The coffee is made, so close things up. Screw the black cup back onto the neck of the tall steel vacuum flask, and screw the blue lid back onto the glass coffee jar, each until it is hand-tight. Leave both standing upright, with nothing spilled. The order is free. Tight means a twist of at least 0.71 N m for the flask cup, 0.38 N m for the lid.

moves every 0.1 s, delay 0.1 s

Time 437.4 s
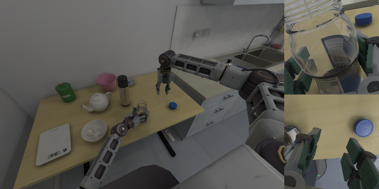C541 R532623403501600500600499505048e605562332 L499654383557523579581500442077e437636240

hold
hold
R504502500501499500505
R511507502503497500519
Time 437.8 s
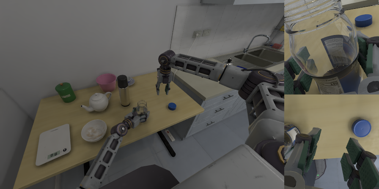C541 R532624403500600500600500505048e605562332 L499654383557523579581500442077e437636240

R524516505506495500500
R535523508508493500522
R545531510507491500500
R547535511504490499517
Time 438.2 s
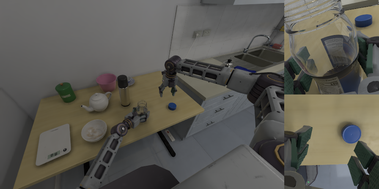C541 R544632406500600509599499514082e611563327 L499654383557523579581500442077e437636240

R539538508498491499500
R526538505493493499500
R512530501492495500500
R503519499495498500500 L498498499
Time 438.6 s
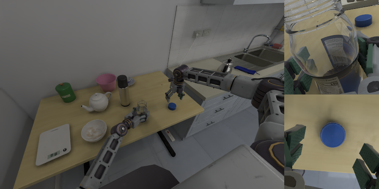C541 R559649410500600504597499526092e613566325 L499654383557523579581500442077e436636240

R499508498498499500500
R499501498
L500498498
hold
